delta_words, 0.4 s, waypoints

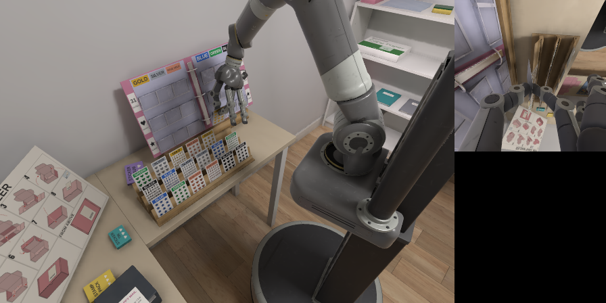R -47 590 874, -30 93 -22, 66 4 -75, 0, tips 0 -11 176, 30 113 167, 0 9 178, -30 111 168. Base. Camera 1558, -2 68 73, 100 3 0

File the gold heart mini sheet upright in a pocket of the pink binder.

R left 66 up 57 near 21 tipaway 2 ccw 1 tipleft 1 open 1t500504499i500495503m500493497r500495503 B500500500
